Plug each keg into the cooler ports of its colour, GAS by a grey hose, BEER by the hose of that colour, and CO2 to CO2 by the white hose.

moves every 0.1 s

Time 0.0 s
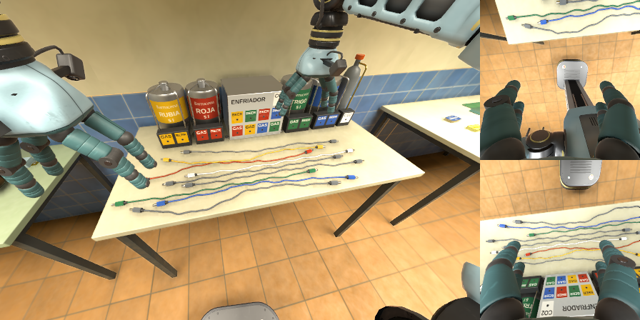C544 R541548353500600500401500489112t519434631i519566631m481566631r481434631e580509289 L448541287500600500599500511112t519566631i519434631m481434631r481566631e389509245 E494544

R500499499 L500500499
R500498499 L500498499
R500493499e499494501 L500493499e500494501
R500487498e500487501 L500487498e500487501
R500479498e500479501 L501479498e500479501
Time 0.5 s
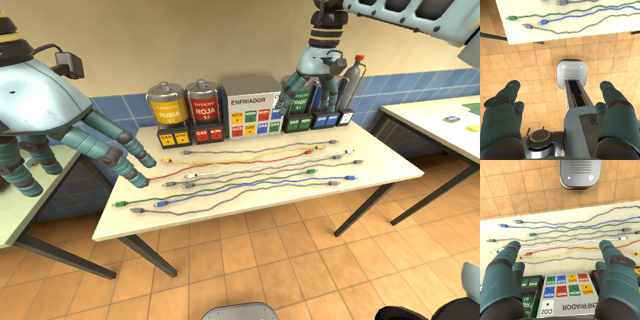C544 R541547353500600500401500489112t519434631i519566631m481566631r481434631e579509289 L448540287500600500599500511112t519566631i519434631m481434631r481566631e389509245 E494544

R501473498e499475501 L501473498e501474501
R501467499e497473501 L501467499e502471501
R501467499e496472501 L500467499e502471501
R500470499e497473501 L500470499e501473501
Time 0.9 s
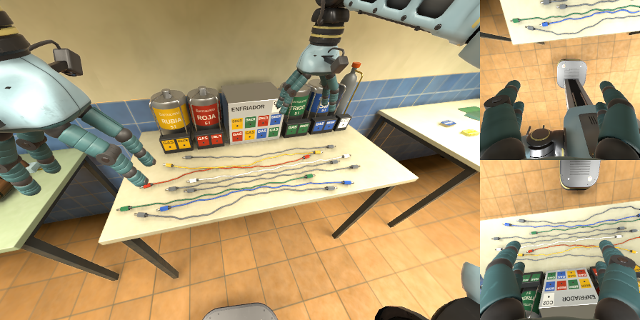C544 R541546353500600500401500489112t519434631i519566631m481566631r481434631e579509289 L448539287500600500599500511112t519566631i519434631m481434631r481566631e389509245 E494544

R500473499e499474501 L500473499e500474501
R500473498e499474501 L500474499e500474501
R500473498e499474501 L500473499e500473500
R500473498e499474501 L500473498e500473500
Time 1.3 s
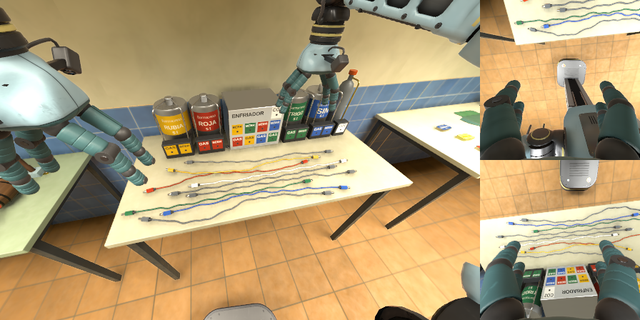C544 R541546353500600500401500489112t519434631i519566631m481566631r481434631e579508289 L448539287500600500599500511112t519566631i519434631m481434631r481566631e389509245 E494544

R500473499e499474501 L501473498e500473501
R501473499e499474501 L501473498e500473501
R501474499e499474501 L501474499e500473501
R501474499e499474501 L500474499e500474501
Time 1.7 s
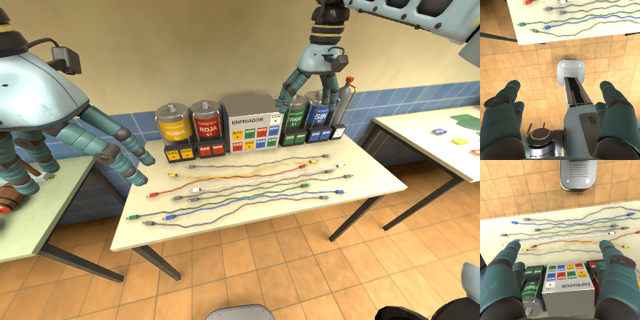C544 R541546353500600500401500489112t519434631i519566631m481566631r481434631e579509289 L448539287500600500599500511112t519566631i519434631m481434631r481566631e389509245 E494544

R500474498e499474501 L500474499e500474501
R500473498e499474501 L500473499e500474501
R500474498e500475501 L500475498e500474501
R500479499e501476501 L500479498e499475500
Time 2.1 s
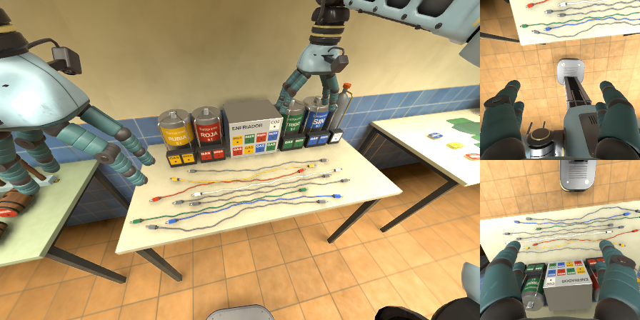C544 R541546353500600500401500489112t519434631i519566631m481566631r481434631e579509288 L448539287500600500599500511112t519566631i519434631m481434631r481566631e389509245 E494544

R500486499e501483501 L500487498e499482500
L500493499
hold
hold
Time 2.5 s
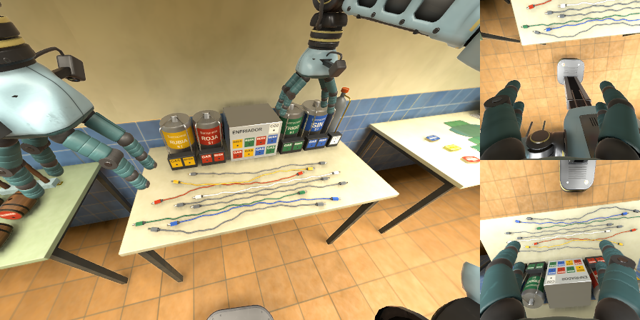C544 R541548353500600500401500489112t519434631i519566631m481566631r481434631e579509289 L448541287500600500599500511112t519566631i519434631m481434631r481566631e389509245 E494544

hold
hold
L501499498
E506512
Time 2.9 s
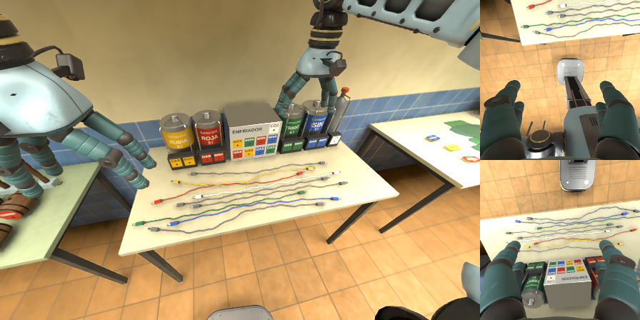C544 R541548353500600500401500489112t519434631i519566631m481566631r481434631e579509289 L448541287500600500599500511112t519566631i519434631m481434631r481566631e389509245 E494544

E516533
E524550
E524550
hold
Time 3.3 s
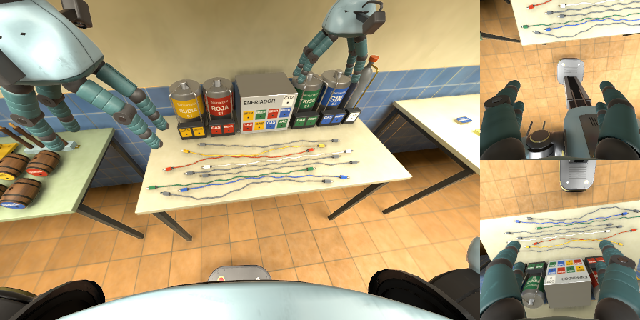C554 R552544352500600500400500498112t519434631i519566631m481566631r481434631e584506284 L453537294500600500600500502112t519566631i519434631m481434631r481566631e391506256 E499554

hold
hold
hold
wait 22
L503502498499500498500
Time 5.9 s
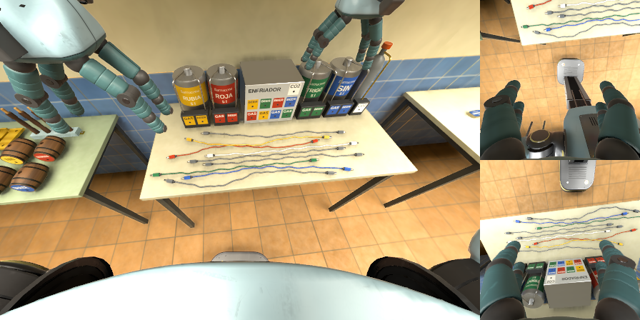C556 R554544351500600500400500500112t519434631i519566631m481566631r481434631e585505283 L454537295500600500600500500112t519566631i519434631m481434631r481566631e391505259 E500556

L509507497496499494500
L517513495492499488500
L526517493488497482500e492518514
L533518491484495476500e489524517
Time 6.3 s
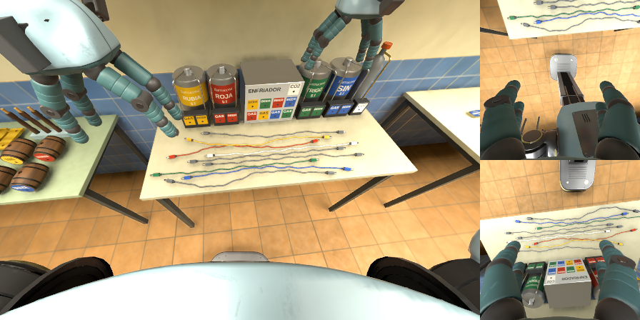C556 R554544351500600500400500500112t519434631i519566631m481566631r481434631e585505283 L459540294511599492599489502112t519566631i519434631m481434631r481566631e390508261 E500556

L540517488479492471500e486531518
L545513485474488466500e485536517
L547507485469483463500e484541514
L547497488463478461500e482546510
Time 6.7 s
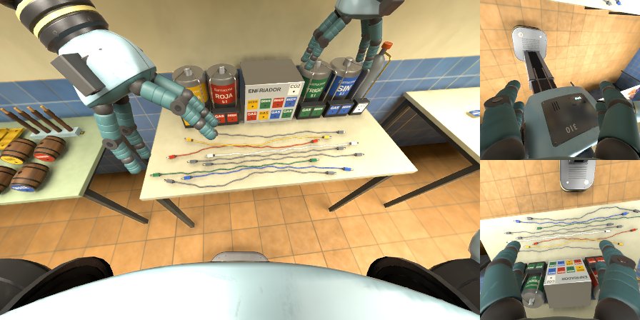C556 R554544351500600500400500500112t519434631i519566631m481566631r481434631e585505283 L475545289548583470588457522112t519566631i519434631m481434631r481566631e385519267 E500556

L543489497456472461500e482549505
L537482509450467462500e481552499
L527482525445461464500e482552491
L514486541440457468500e482548482
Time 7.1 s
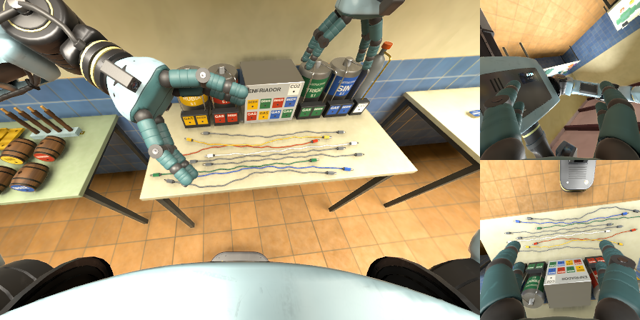C556 R554544351500600500400500500112t519434631i519566631m481566631r481434631e585505283 L490540291588531464548453574112t519566631i519434631m481434631r481566631e379536268 E500556

L501499556435454472500e482546475
L487518566431453477500e484537470
Re498501502 L475541569429452483500e487531466
R501500498 L464565564428453488500e490521463
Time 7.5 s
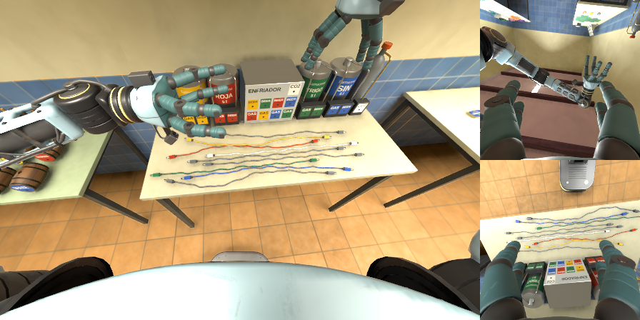C556 R554544351500600500400500500112t519434631i519566631m481566631r481434631e585505283 L488542313599491510492521598112t519566631i519434631m481434631r481566631e374549258 E500556

L455587551428454493500e492512462
L447605534428455497500e493503463
L435622517427453502500e494496465
L415637499425449506500e496490467
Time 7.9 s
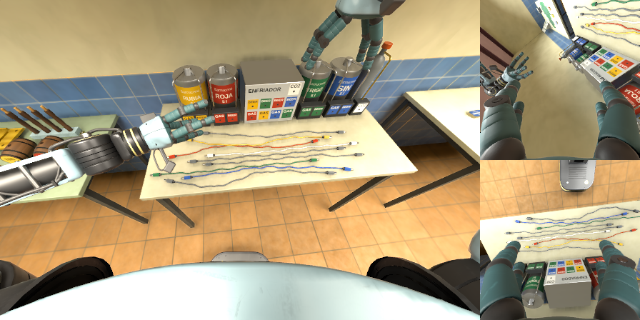C556 R554544351500600500400500500112t519434631i519566631m481566631r481434631e585505283 L470575329579517560457584534112t519566631i519434631m481434631r481566631e371552245 E500556

Re500499501 L393647476422444510500e498482470
L378643449423442513500e500477474
L379623423428444515500e501474481
L392592408436450516500e502474487
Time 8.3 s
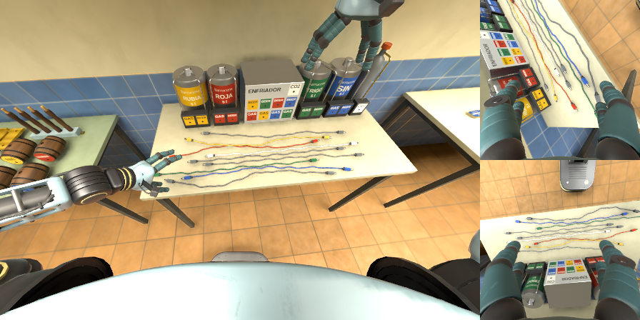C556 R554544351500600500400500500112t519434631i519566631m481566631r481434631e585505283 L431625317532579553461561431112t519566631i519434631m481434631r481566631e371544235 E500556

L412562406446458515500
L433538415457467514500
L453521433468476511500
L472509456479485508500
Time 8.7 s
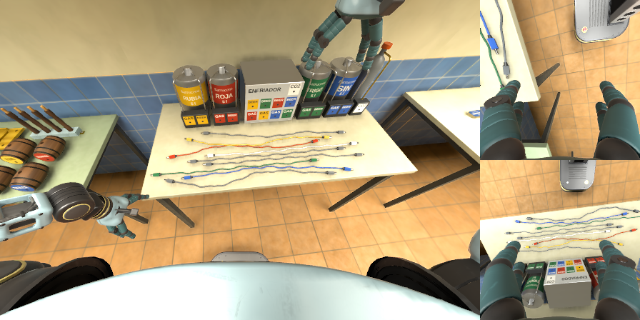C556 R554544351500600500400500500112t519434631i519566631m481566631r481434631e585505283 L404643286504599510493510401112t519566631i519434631m481434631r481566631e372537232 E500556

L486503477489492504500
hold
hold
hold
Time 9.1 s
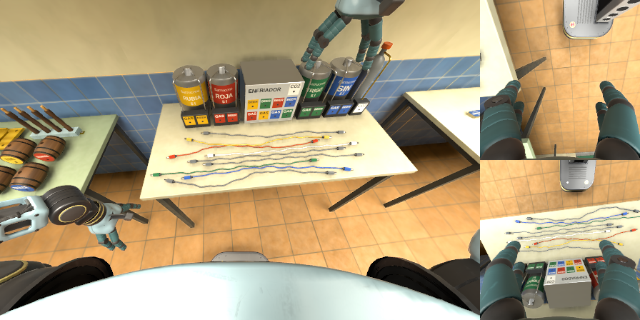C556 R554544351500600500400500500112t519434631i519566631m481566631r481434631e585505283 L400644281501600500500500400112t519566631i519434631m481434631r481566631e373536232 E500556

hold
hold
hold
L501499498
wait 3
L501499499
R499503499500499502500
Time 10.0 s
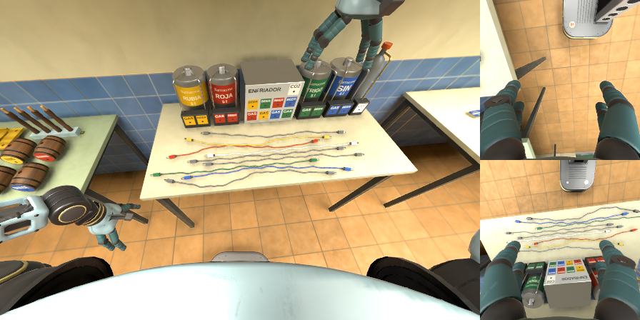C556 R554544351500600500400500500112t519434631i519566631m481566631r481434631e585505283 L400644280500600500500500400112t519566631i519434631m481434631r481566631e373536232 E500556

R493511500499497507500
R483524501498493514500
R471537502497490524500
R459547501496488534500e521532511
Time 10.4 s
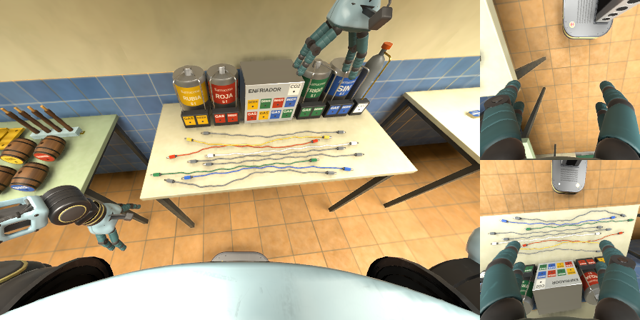C556 R548550352487599497401487493112t519434631i519566631m481566631r481434631e588509285 L401644281501600500500500400112t519566631i519434631m481434631r481566631e373536232 E500556

R450550498497489544500e527540511
R445547496498493552500e533549507
R447539496499501558500e538558501
R457528501500512561500
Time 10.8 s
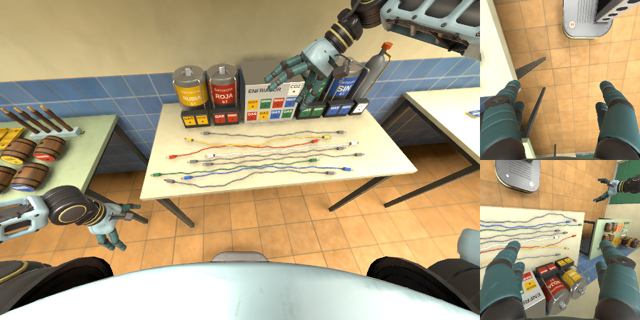C556 R528567351437577490425436485112t519434631i519566631m481566631r481434631e598525288 L401644280501600500500500400112t519566631i519434631m481434631r481566631e373536232 E500556

R476521510500525559500
R502520521498538554500
R532529528494550544500
R560547528488559532500
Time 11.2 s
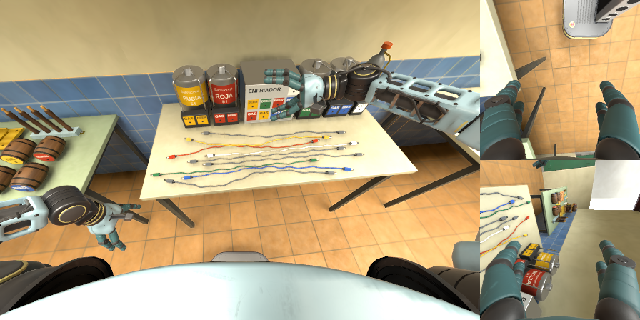C556 R524573358405523521477403505112t519434631i519566631m481566631r481434631e612547280 L401644280501600500500500400112t519566631i519434631m481434631r481566631e372536232 E500556

R584570518480563517500
R599592497472561503500
R605607469463555490500
R601612438457547481500e517492437
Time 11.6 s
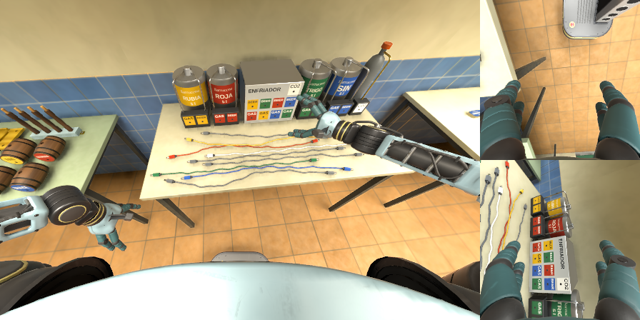C556 R555601362438528573504408539112t519434631i519566631m481566631r481434631e623557259 L400644280500600500500500400112t519566631i519434631m481434631r481566631e372536232 E500556

R590607410452537476500e513483443 L500500499
R575595387448526475500e508477450 Le501501500
R559575375447517476500e503470461 Le500500501
R545553373449509479500e500466471
